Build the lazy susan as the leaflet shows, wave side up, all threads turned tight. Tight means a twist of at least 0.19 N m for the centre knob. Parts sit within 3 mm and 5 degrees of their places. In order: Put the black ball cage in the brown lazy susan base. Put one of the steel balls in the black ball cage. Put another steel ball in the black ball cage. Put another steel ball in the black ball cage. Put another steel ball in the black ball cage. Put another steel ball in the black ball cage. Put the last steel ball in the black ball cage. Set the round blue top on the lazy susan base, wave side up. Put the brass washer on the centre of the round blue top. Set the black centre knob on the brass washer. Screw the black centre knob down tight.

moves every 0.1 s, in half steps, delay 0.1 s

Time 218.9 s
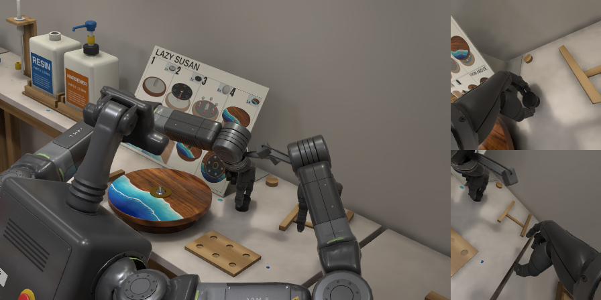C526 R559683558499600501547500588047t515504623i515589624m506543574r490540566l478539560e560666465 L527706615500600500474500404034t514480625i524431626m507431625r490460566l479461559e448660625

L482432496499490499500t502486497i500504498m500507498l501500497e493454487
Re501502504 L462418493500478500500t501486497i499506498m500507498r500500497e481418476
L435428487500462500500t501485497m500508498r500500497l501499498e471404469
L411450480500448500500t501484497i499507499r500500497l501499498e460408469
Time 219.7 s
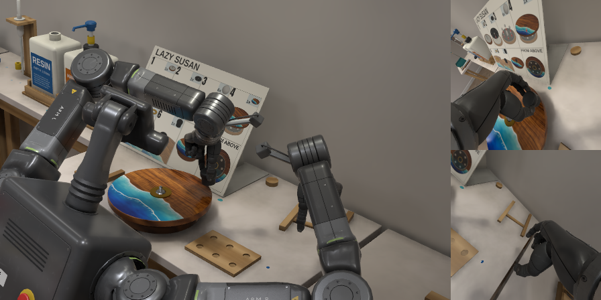C526 R559683558499600501547500588047t515504623i515589624m506543574r490540566l478539560e560666465 L499686609501600500532500405030t515477624i524431625m506433625r490460559l479460553e434631615

L394482480499438501500l500499498e453460485
L398490479499440501500e453468488
L423504484499454501500
L455520492499474501500r499499499l500499499
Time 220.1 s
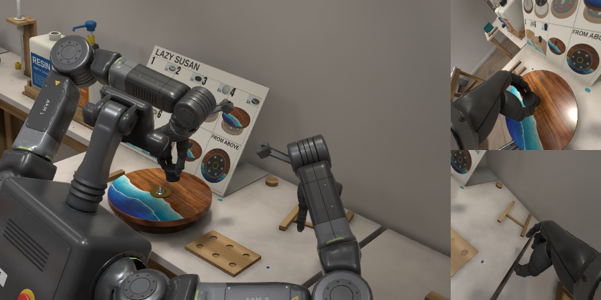C526 R559682558499600501547500588047t515504623i515589624m506543574r490540566l478539560e560666465 L479684605501600500567499426030t515477624i524431625m507433625r491459557l479459552e424624613

L479518499499488501500
hold
Lr500498499
L499498499
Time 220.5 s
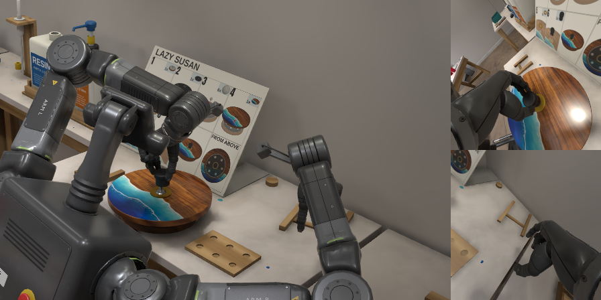C526 R559683558499600501547500588047t515504623i515589624m506543574r490540566l478539560e560666465 L477686604501600500571499429030t515477624i524431625m507433625r490458556l478458551e424625614

hold
hold
hold
L494498497
L490500496
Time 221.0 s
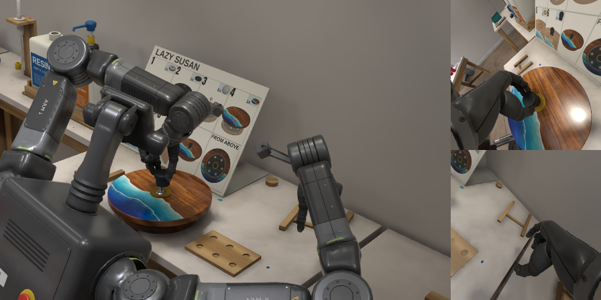C526 R559683558499600501547500588047t515504623i515589624m506543574r490540566l478539560e560666465 L477686604501600500571500429030t515477624i524431625m507433625r490457556l478458551e424625614

L491502497500500500500
L496504499
L497506500
L497508500
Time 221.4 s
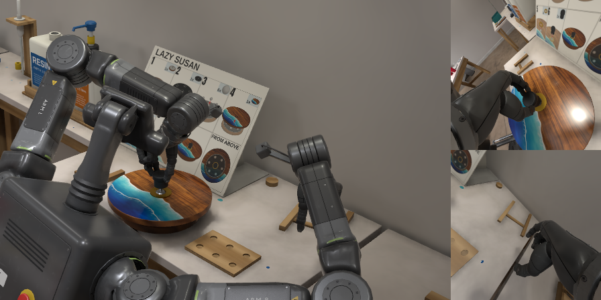C526 R559683558500600501547500588047t515504623i515589624m506543574r490540566l478539560e560666465 L476687604500600500571500429030t515477624i524431625m507433625r490457556l478458551e423625614

L497510500
L497510500
L499512499
L499510499
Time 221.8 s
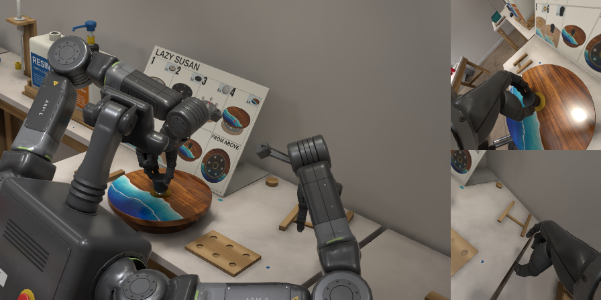C526 R559683558499600501547500588047t515504623i515589624m506543574r490540566l478539560e560666465 L476690604500600500571500429030t515477624i524431625m507433625r490457556l478458551e424626615

hold
hold
L499504499500518500500t500482495m499510496
L499504499500540500500t500483496i498509498m499510497
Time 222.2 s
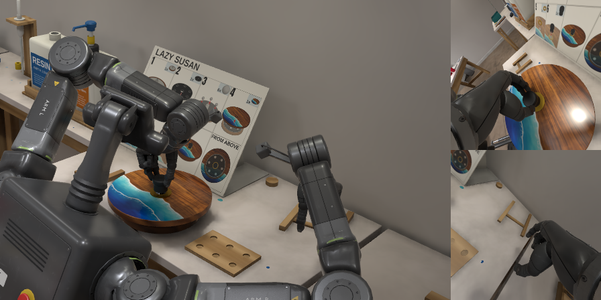C526 R559683558500600501547500588047t515504623i515589624m506543574r490540566l478539560e560666465 L476690604500600500570500428030t516477624i524431625m507433625r490457556l478458551e424626615

L497504500499568499500t499484496i498508498m500509497
L497504500497592500500t499485496
L499504499499606501500t499486497i499508498e435526538
L499504499500610500500m500508497
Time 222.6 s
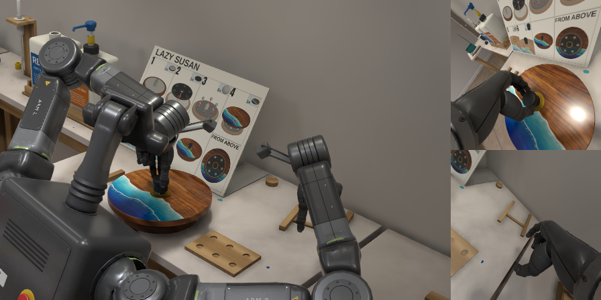C526 R559683558499600501547500588047t515504623i515589624m506543574r490540566l478539560e560666465 L476690604500600500516500401030t516477624i523430625m506432625r490457556l478458551e415630621

L500502497500610500500t499487497i499508498e423564556
L500502497500610500500
L500504497500610500500e420602559
L499502496499610499500
